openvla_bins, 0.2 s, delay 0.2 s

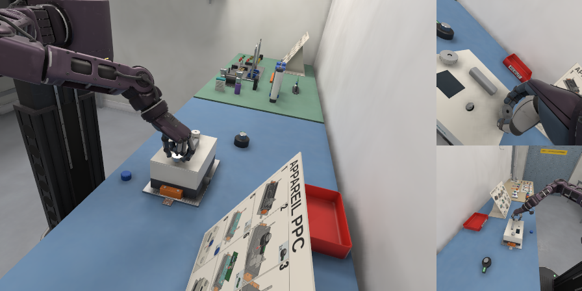R -105 25 688, -11 86 50, 98 18 -10, 28, tips 13 19 104, 20 60 105, 5 59 105, -9 34 55, -18 33 50. Base. Camera 1358, 11 -86 -50

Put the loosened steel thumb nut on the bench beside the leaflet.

128 128 128 128 128 128 64 128 126 128 128 125 128 128 129 128 128 128 128 128 128 128 128 128 128
